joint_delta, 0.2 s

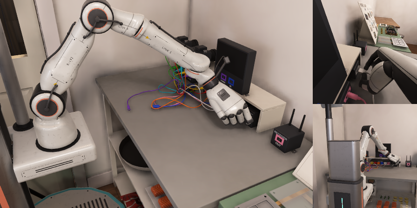R joints 13 29 97 -73 41 127, 749 -268 893, 51 -2 -86, -5 -100 -1, 3, tips 25 49 154, 26 83 156, 9 64 89, -14 61 79, -31 60 72. Torso joints 436. Base. Camera 55 -946 1504, 36 78 -51, 91 -42 -1

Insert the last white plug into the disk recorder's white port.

R500505485520506465497t504529483i506473482m500500499r500500500l500500499 B500500500
